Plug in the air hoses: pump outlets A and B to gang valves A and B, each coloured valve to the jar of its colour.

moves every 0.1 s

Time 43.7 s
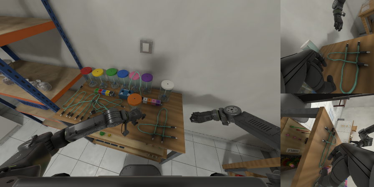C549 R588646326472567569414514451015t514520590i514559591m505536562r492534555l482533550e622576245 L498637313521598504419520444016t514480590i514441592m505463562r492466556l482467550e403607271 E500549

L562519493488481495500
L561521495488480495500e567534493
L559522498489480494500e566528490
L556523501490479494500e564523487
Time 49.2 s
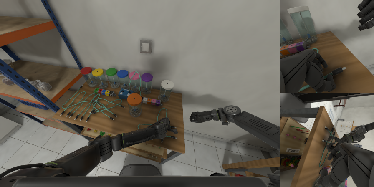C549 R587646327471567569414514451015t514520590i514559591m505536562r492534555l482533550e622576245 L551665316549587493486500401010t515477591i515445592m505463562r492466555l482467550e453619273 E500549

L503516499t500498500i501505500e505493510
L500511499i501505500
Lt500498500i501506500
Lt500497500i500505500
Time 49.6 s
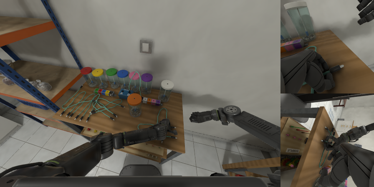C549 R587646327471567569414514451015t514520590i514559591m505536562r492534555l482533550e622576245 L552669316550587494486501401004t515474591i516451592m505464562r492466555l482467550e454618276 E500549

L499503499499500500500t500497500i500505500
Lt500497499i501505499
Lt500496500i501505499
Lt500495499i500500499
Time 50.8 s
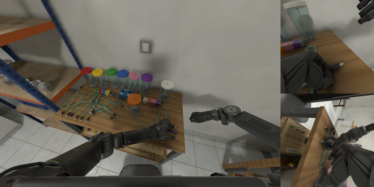C549 R587646327471567569414514451015t514520590i514559591m505536562r492534555l482533550e622576245 L552669317549587493486500401000t514469590i516455592m505463557r492466552l482467546e455617276 E500549

L496478498499501499500m500500497r500500498
L494460499499502498500r500500498l500500498
L492444500499503498500t504477483i506524479m500500498r500500498e482488519
L491436500499504498500t504478484i506523480m500500498r500500498l500499498e482484523
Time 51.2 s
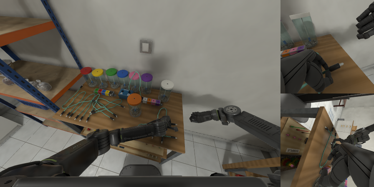C549 R587646327471566569414514451015t514520590i514559591m505536562r492534555l482533550e622576245 L550655317550586491484500401000t514469590i516455592m505463554r492466550l482467544e450616279 E500549

L491432500499506498500t505476481i507525477m500499498r500499498e484481525
L492431499498507498500t505473478i507526474r500499498e486480525
L492431499498508497500l500499499e488478526
L493431499497509497500r500499499e490475526
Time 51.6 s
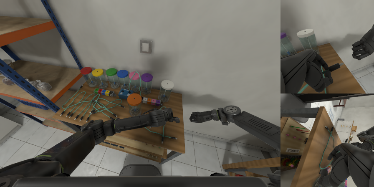C549 R587646327471567569414514451015t514520590i514559591m505536562r492534555l482533550e622576245 L548635316552585487478498403000t514468590i516455592m505462553r492465548l482466543e445610287 E500549

L492431500497510497500l500499500e491471528
L493430501497512496500e489459534
L493431501497512496500e485447539
L493431501496513495500e486446535
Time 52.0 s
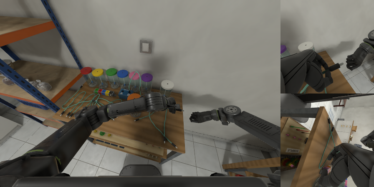C549 R587646327471567569414514451015t514520590i514559591m505536562r492534555l482533550e622576245 L545609317553581476464496407000t514468590i516455592m505462553r492464547l482465543e441597298 E500549

L493430501496514495500e490452527
L494430501495516494500e494461519
L495430501495518493500e497465515
R495495497499501500500 L495431502495519493500e497460515
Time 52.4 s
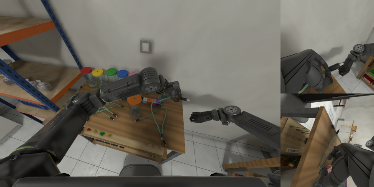C549 R587646326471567569414514451015t514520590i514559591m505536562r492534555l482533550e622576245 L544588317553577464449494414000t514468590i516455592m505462553r492464547l482465543e438582306 E500549

R487487495498501500500 L494431504495520492500e498457514
R476476493497501500500 L494432505494520492500e503463511
R465465491496501501500 L494432505494521491500e508464509
R458459489495501502500 L495433504493521491500e509459508
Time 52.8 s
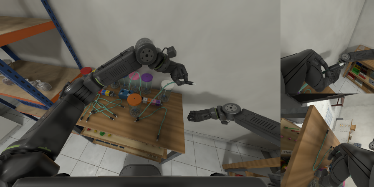C549 R581639325472569567413512452015t514520590i514559591m505536562r492534555l482533550e624570244 L542565319548569447430494429000t514468590i516455592m505462553r492464547l482465543e439569310 E500549

R454456488496500502500 L495433504494520491500e509452507
R453455487496500503500 L495437504494517491500e508452505
R453455487497500503500e501491500 L495443503495514492500e508458502
R454455486497500504500e501490501 L496454501497510494500e507467499
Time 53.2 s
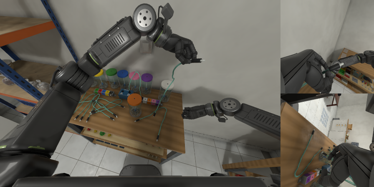C549 R563623320471572564413507452015t514520590i514559591m505536562r492534555l482533550e625564243 L541541320541560431415498447000t514468590i516455592m505462553r492464547l482465543e441553312 E500549

R454455485498499505500 L499467500498506496500e507473499
R457457486499499505500 L500479500499503497500e505481499
R461461487500499505500 L500489500
R467469491500499505500
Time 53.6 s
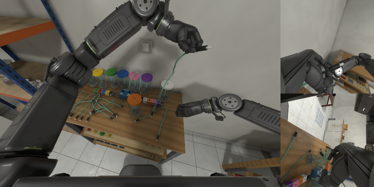C549 R549609316467571563413502451015t514520590i514559591m505536562r492534555l482533550e626561244 L541534321540558429413500451000t514468590i516455592m505462553r492464547l482465543e443545312 E500549

R473477496 Lt504477482i506525478r500499499
R480486499500499503500 Lt503480486i505522482m500499498r500499498l500499499
R488493500 Lt502484490i504518487
Lt502487492i503516489m500500499
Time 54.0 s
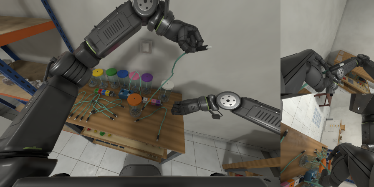C549 R543604316464570562413500451015t514520590i514559591m505536562r492534555l482533550e625564246 L541534321540558429413500451000t514469590i516455592m505461551r492463546l481464542e443545312 E500549

Lt502486492m500500501r499500500l500501500
hold
Li503516489m500500501r500500501
Ll501500501
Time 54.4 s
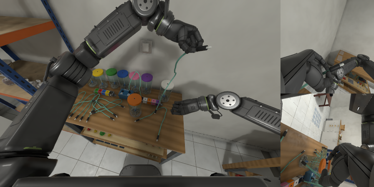C549 R543604316464570562413499451015t514520590i514559591m505536562r492534555l482533550e625564246 L541534320540558429413500451000t514469591i516456592m505462552r491463546l481465542e443545312 E500549

R499499499
hold
L498500498
hold
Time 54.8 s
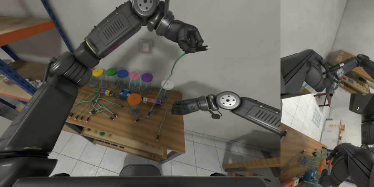C549 R543604316464570562413499451015t514520590i514559591m505536562r492534555l482533550e625564246 L541534320540558429413500451000t514470591i516456592m505462552r492463547l482465543e443545312 E500549

hold
hold
hold
hold
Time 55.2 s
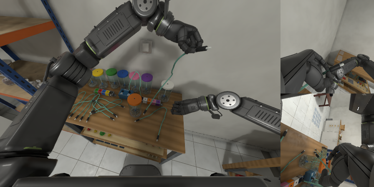C549 R543604316464570562413499451015t514520590i514559591m505536562r492534555l482533550e625564246 L541534320540558429413500451000t514470591i516456592m505462552r492463547l482465543e443545312 E500549

hold
hold
hold
hold
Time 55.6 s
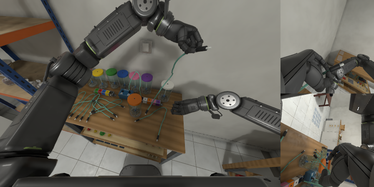C549 R543604316464570562413499451015t514520590i514559591m505536562r492534555l482533550e625564246 L541534320540558429413500451000t514470591i516456592m505462552r492463547l482465543e443545312 E500549

hold
hold
hold
hold
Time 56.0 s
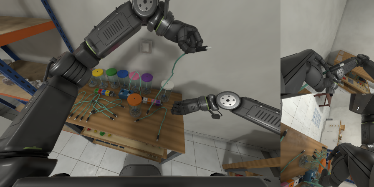C549 R543604316464570562413499451015t514520590i514559591m505536562r492534555l482533550e625564246 L541534320540558429413500451000t514470591i516456592m505462552r492463547l482465543e443545312 E500549

hold
hold
hold
hold
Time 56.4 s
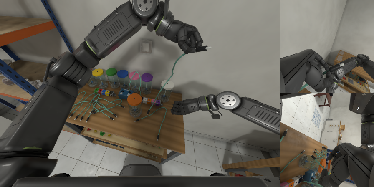C549 R543604316464570562413499451015t514520590i514559591m505536562r492534555l482533550e625564246 L541534320540558429413500451000t514470591i516456592m505462552r492463547l482465543e443545312 E500549

hold
hold
hold
hold
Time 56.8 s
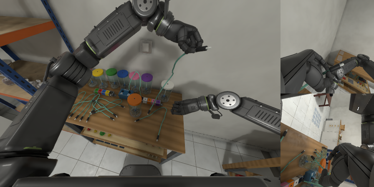C549 R543604316464570562413499451015t514520590i514559591m505536562r492534555l482533550e625564246 L541534320540558429413500451000t514470591i516456592m505462552r492463547l482465543e443545312 E500549

hold
hold
hold
hold
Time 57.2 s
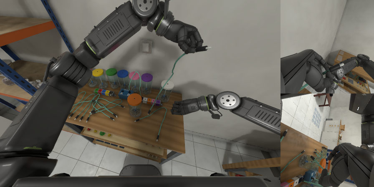C549 R543604316464570562413499451015t514520590i514559591m505536562r492534555l482533550e625564246 L541534320540558429413500451000t514470591i516456592m505462552r492463547l482465543e443545312 E500549

hold
hold
L499499498
R503501498500500504500 L503498498
R507503498499501509500 L509498498
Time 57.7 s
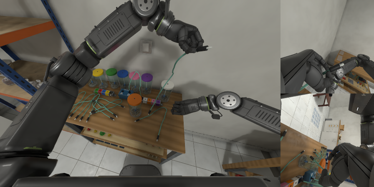C549 R544604316462569562413497451015t514520590i514559591m505536562r492534555l482533550e625564246 L542534320540558429413500451000t514470591i516456592m505462552r492463547l482465543e443545312 E500549

R512506499499501514500 L518497498
R516508499499502518500 L525497498
R519509500499502521500 L530497498
R519509500499503522500 L531497498e530488496
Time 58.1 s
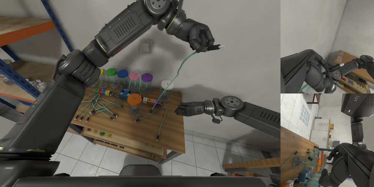C549 R549607316450561561415478452015t514520590i514559591m505536562r492534555l482533550e626560242 L551533320540558429413500451000t514470591i516456592m505462552r492463547l482465543e451543311 E500549

R515507501499502519500e499517491 L530496498e528485494
R513505500500502516500e497527488 L527496499t503484490i504517487e526483493
R511505499500502513500e496530486 L524496499e525484493
R510504498500502511500e495527487 L522497498t502485492i503516489e523485492
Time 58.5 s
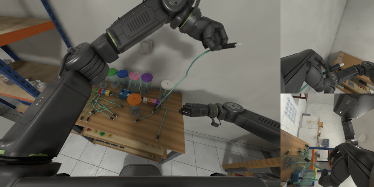C549 R553609316440550562420461454015t514520590i514559591m505536562r492534555l482533550e625567239 L560532320540558429413500451000t514470590i516456592m505462552r492463547l482465543e459538309 E500549

R507503498499502508500e496522491 L519497498e522487493
L514498498e518489494
L509498499t502485491e512493495
hold
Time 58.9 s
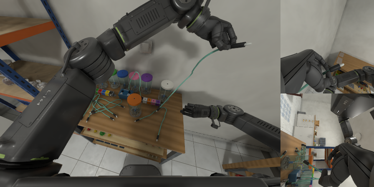C549 R554610316438547563422457456015t514520590i514559591m505536562r492534555l482533550e624572236 L565532320540558429413500451000t514470591i516456593m505462552r492463547l482465543e465534307 E500549

hold
hold
hold
hold
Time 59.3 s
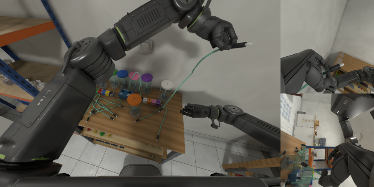C549 R554610316438548563421457456015t514520590i514559591m505536562r492534555l482533550e624572236 L566532320540558429413500451000t514470591i516456593m505462552r492463547l482465543e465534307 E500549

hold
hold
hold
hold
